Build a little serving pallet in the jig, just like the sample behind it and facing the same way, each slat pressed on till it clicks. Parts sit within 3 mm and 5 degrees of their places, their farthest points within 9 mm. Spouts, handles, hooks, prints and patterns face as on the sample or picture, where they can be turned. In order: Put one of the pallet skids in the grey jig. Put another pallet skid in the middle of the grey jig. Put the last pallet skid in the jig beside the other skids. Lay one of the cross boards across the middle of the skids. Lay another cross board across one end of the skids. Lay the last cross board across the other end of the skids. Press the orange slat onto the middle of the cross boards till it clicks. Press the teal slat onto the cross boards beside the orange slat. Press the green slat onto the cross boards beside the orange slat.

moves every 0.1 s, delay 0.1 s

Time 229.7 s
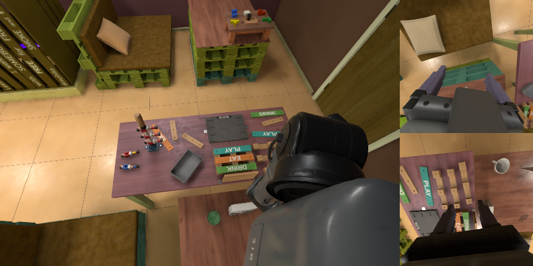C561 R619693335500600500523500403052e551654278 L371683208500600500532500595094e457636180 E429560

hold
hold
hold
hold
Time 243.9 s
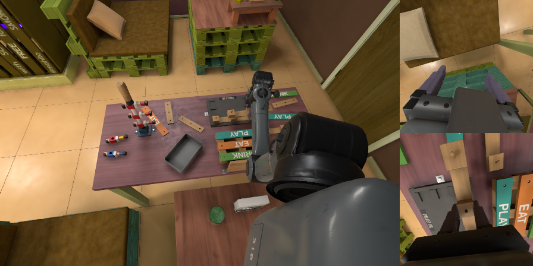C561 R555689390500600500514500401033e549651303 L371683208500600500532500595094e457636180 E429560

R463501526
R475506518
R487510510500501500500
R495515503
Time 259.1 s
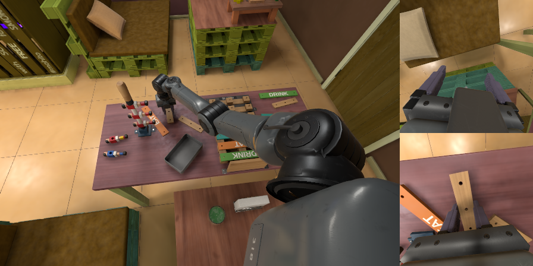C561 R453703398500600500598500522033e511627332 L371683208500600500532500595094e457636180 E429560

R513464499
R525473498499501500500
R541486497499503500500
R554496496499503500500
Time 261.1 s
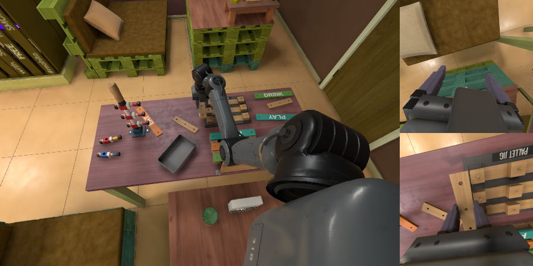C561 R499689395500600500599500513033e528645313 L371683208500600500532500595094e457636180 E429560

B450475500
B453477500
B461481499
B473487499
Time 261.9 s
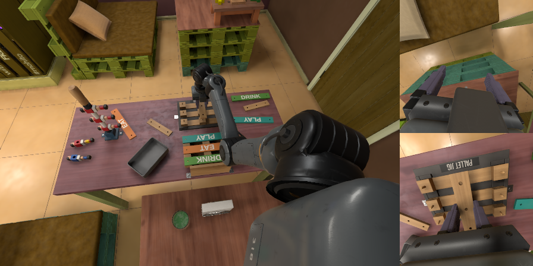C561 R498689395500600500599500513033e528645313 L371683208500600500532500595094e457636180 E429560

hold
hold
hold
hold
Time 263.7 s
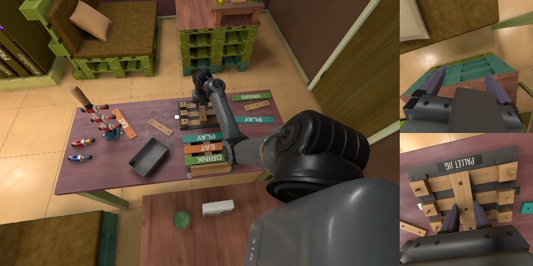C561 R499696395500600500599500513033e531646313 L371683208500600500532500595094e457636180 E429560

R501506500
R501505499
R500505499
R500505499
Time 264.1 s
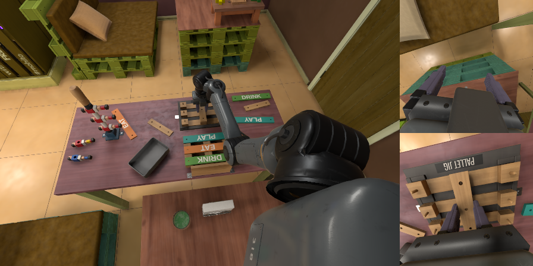C561 R499698395500600500599500513033e531646313 L371683208500600500532500595094e457636180 E429560

hold
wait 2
R501503498
R501505498
R501507497
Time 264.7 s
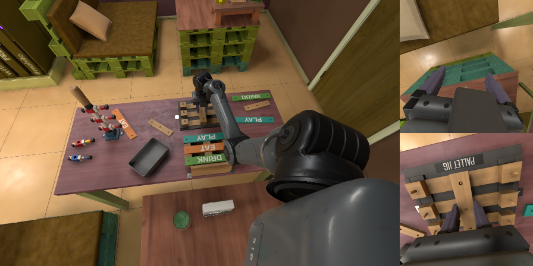C561 R499698395500600500599500513033e532646313 L371683208500600500532500595094e457636180 E429560

R501508496
R502509496
R502510495
hold
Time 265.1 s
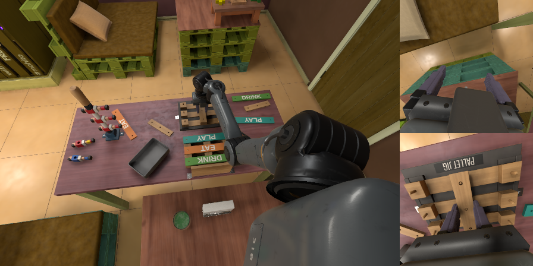C561 R499699395500600501599500513033e532646313 L371683208500600500532500595094e457636180 E429560

hold
hold
R501506497500500500510
R500501499
R500500500
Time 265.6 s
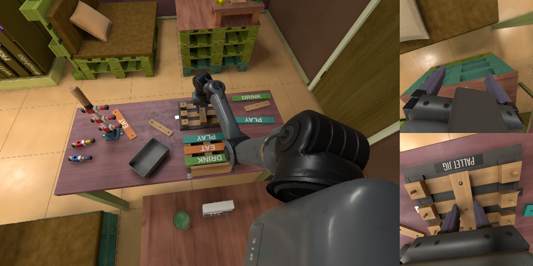C561 R499698395500600501599500513033e532646313 L371683208500600500532500595094e457636180 E429560

hold
hold
R500499500
R500494500
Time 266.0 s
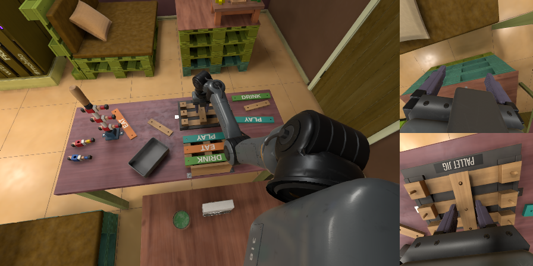C561 R499698396500600501599500513043e532646313 L371683208500600500532500595094e457636180 E429560

R500488500
R502480501500501500500
R507476502500503500509
R520483504500509500500
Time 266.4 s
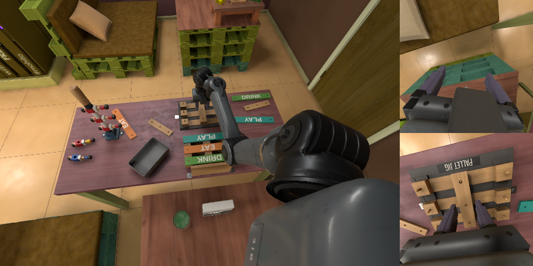C561 R500690396500600501599500511043e529646313 L371683208500600500532500595094e457636180 E429560

R534494506500516500500
R548500509500522500500
R557500511500526500500
R560500512499527500500
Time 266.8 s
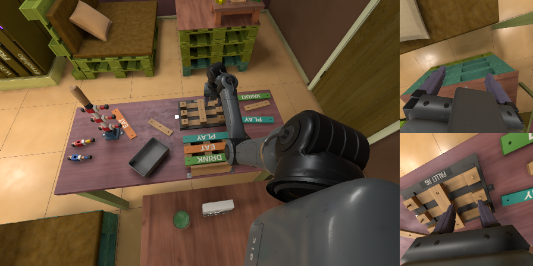C561 R520689400500600501598500479052e534647313 L371683208500600500532500595094e457636180 E429560

R560500512500528500500
R559500512500528499500
R560500512500527499500
R560500512500527500500
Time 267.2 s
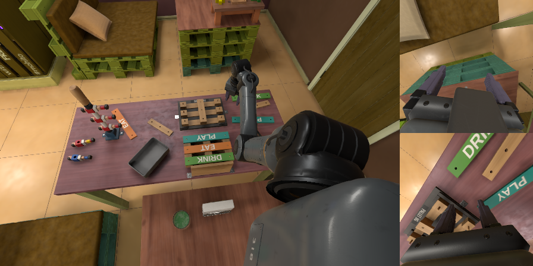C561 R546689405500600500580500441052e543646317 L371683208500600500532500595094e457636180 E429560

R560499512500528500500
R559499511500528499500
R557500511500527499500
R549502510500522500500
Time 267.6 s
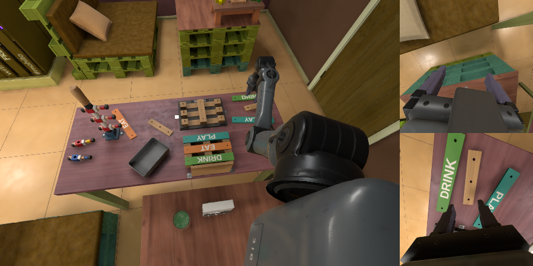C561 R573689411500600500548500412052e554642323 L371683208500600500532500595094e457636180 E429560

R539504508500518500500
R524508504501511499500
R510512502501505499500
R502514500
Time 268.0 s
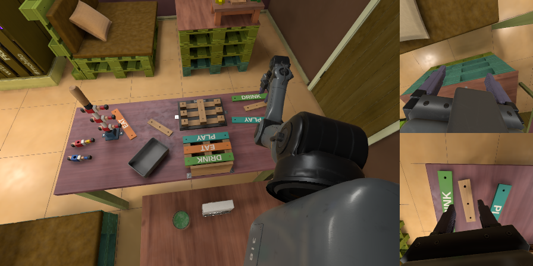C561 R584692413500600500531500405052e559639326 L371683208500600500532500595094e457636180 E429560

R500513500
R500509500
R500505500
hold
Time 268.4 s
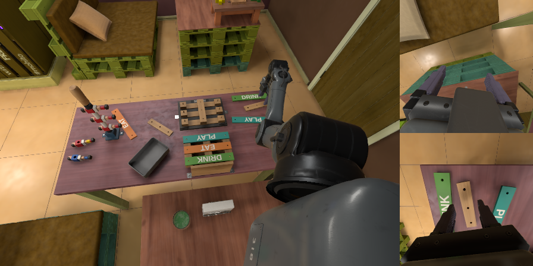C561 R585696413500600500531500405052e560639326 L371683208500600500532500595094e457636180 E429560

hold
hold
R500502500
R500505499
R500511499
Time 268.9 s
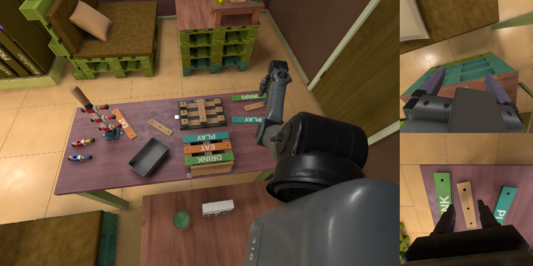C561 R585697413500600500531500405052e560639326 L371683208500600500532500595094e457636180 E429560

R500517500
R500520500
R500519500500500500462
R500513500
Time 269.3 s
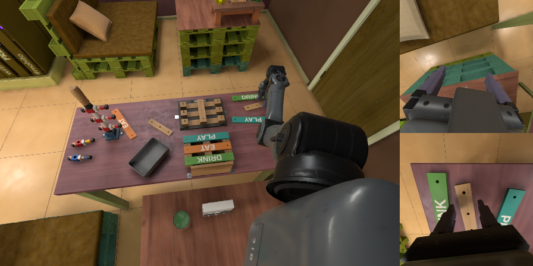C561 R584706413500600500531500405052e561639326 L371683208500600500532500595094e457636180 E429560

R500507500
hold
hold
hold
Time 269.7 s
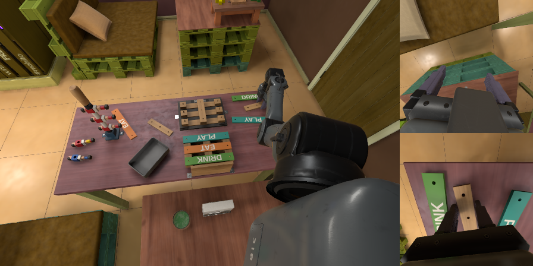C561 R584707413500600500531500405034e561639327 L371683208500600500532500595094e457636180 E429560

hold
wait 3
R500496500
R500489500
R500476500
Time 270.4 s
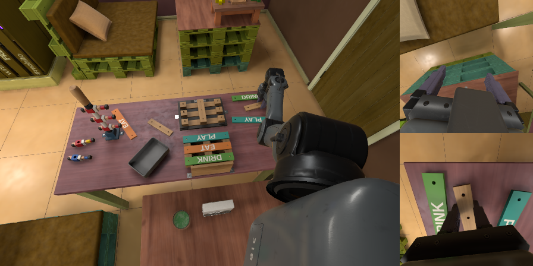C561 R584706413500600500531500405033e561639326 L371683208500600500532500595094e457636180 E429560

R499465500500499500500
R493465500499495500500
R484471498499490500500
R471482496500482500500
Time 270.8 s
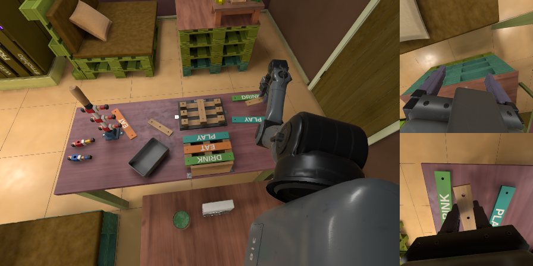C561 R582692413501600500536500407033e558640325 L371683208500600500532500595094e457636180 E429560

R460493495500475501500
R452499494499470501500
R449500494500468500500
R447500494500467500500
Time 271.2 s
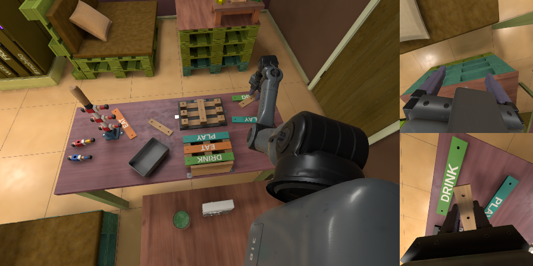C561 R564689410500600500570500429033e549643322 L371683208500600500532500595094e457636180 E429560

R447500493499466500500e480505491
R448500493500466501500e481504492
R448501493500467501500
R450500494500469500500
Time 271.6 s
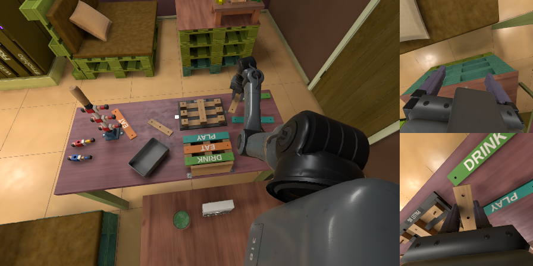C561 R541689407500600500596500473033e540645319 L371683208500600500532500595094e457636180 E429560

R456500495500472500500
R468500496500479501500
R480501497499487501500
R491503499500494500500
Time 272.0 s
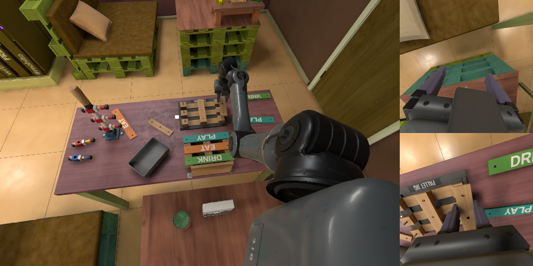C561 R524689405500600500599500510033e535644318 L371683208500600500532500595094e457636180 E429560

R498505500
R500508500
R500510500
R501507500
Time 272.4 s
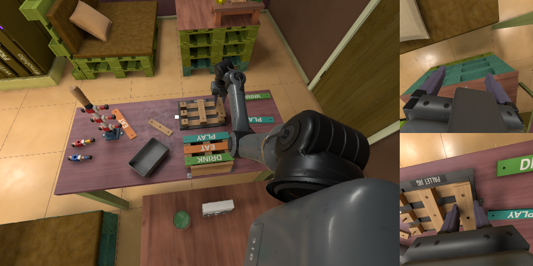C561 R522692405500600500599500514033e536644318 L371683208500600500532500595094e457636180 E429560

R500504500
hold
hold
hold
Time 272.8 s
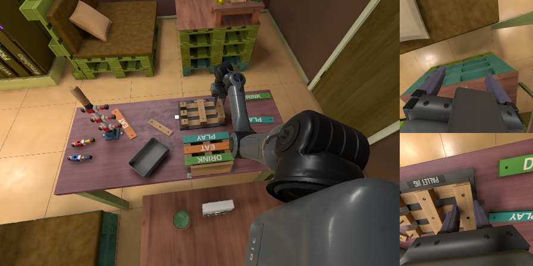C561 R522693404500600500599500513033e537644318 L371683208500600500532500595094e457636180 E429560

R500502500
R500504500
R501505500
R501505500
R500505500
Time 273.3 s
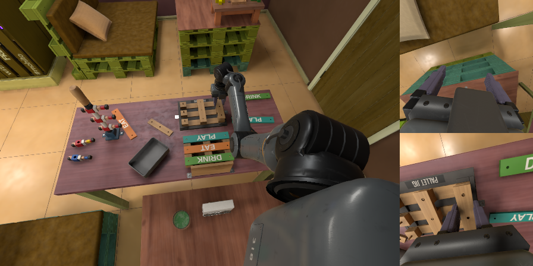C561 R522695404500600500599500513033e537645318 L371683208500600500532500595094e457636180 E429560

R500505499
R500503499500499500500
R500502499
hold
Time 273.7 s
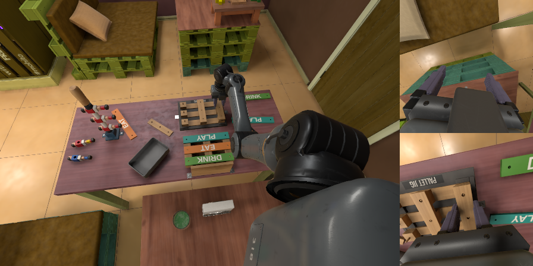C561 R522696404500600500599500514033e538645318 L371683208500600500532500595094e457636180 E429560

hold
hold
hold
R500504498
R501508497
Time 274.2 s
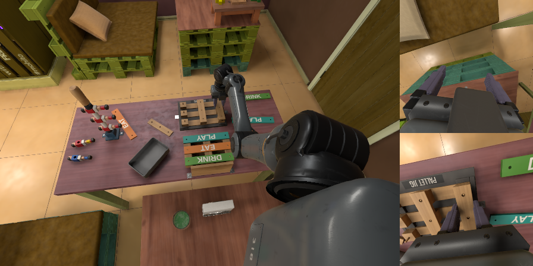C561 R522697404500600500599500514033e538645318 L371683208500600500532500595094e457636180 E429560

R501510496
R501510496
R501510495
R501512494
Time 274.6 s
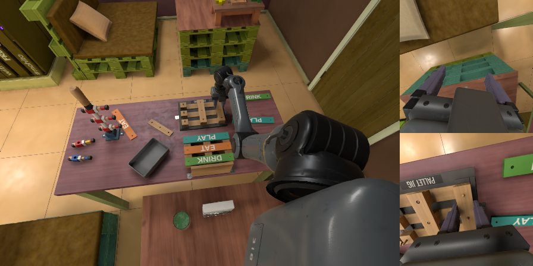C561 R522699404500600500599500514033e539645317 L371683209500600500532500595094e457636180 E429560

R501515493
R501516492
R501517492
hold
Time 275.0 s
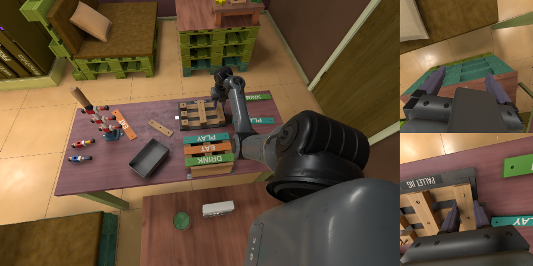C561 R522699404499600500599500514033e539645317 L371683209500600500532500595094e457636180 E429560

hold
R501519491
R501522490
hold
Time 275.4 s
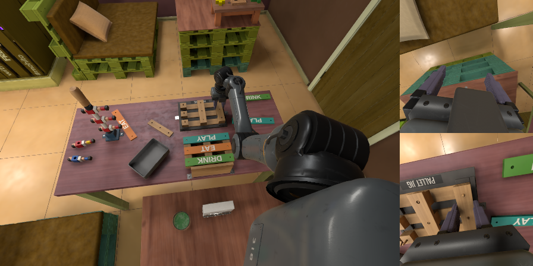C561 R522699404500600500599500514033e539645317 L371683209500600500532500595094e457636179 E429560

hold
hold
R500511494500500500510
R500502499
R500500500
